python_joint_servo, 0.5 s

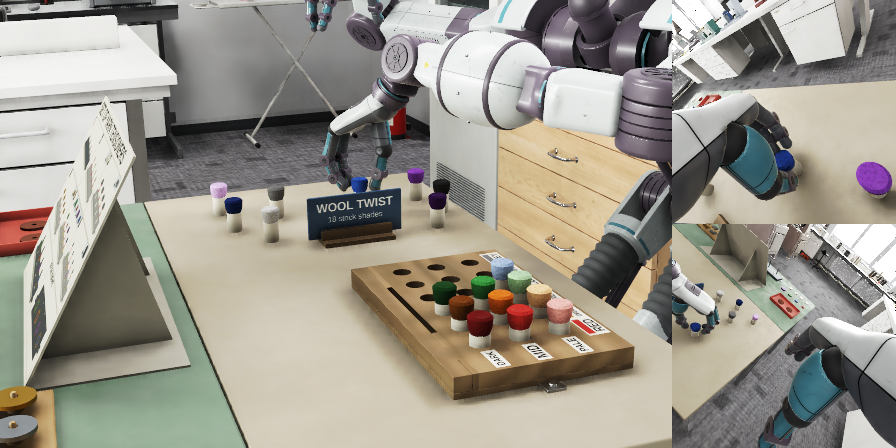R joints 109 83 -23 135 -84 103 -131, 470 -364 1157, 0 0 -100, 100 0 0, 119, tips 21 -14 152, 30 130 154, 6 130 155. L joints 124 34 -84 117 77 -60 24, 642 -93 905, 0 -1 -100, -48 88 0, 35, tips 22 -30 153, 34 -87 154, 9 -86 154. Torso joints 290. Base. Camera 1621 1328 1366, -52 -80 -30, -83 55 -4
right.servo_j([1.909, 1.456, -0.403, 2.357, -1.465, 1.805, -2.286])
right.gripper.move(0.119)
right.move_thumb(0.021, -0.014, 0.152)
right.move_index(0.030, 0.130, 0.154)
right.move_middle(0.006, 0.130, 0.155)
left.servo_j([2.162, 0.599, -1.467, 2.039, 1.337, -1.054, 0.426])
left.gripper.move(0.035)
left.move_thumb(0.022, -0.030, 0.153)
left.move_index(0.034, -0.087, 0.154)
left.move_middle(0.009, -0.086, 0.154)
torso.move(0.290)
base.move(0.000, 0.000, 0.000)

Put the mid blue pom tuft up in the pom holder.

left.servo_j([2.151, 0.598, -1.472, 2.040, 1.321, -1.048, 0.428])
left.gripper.move(0.019)
left.move_thumb(0.021, -0.038, 0.153)
left.move_index(0.034, -0.079, 0.154)
left.move_middle(0.009, -0.076, 0.154)
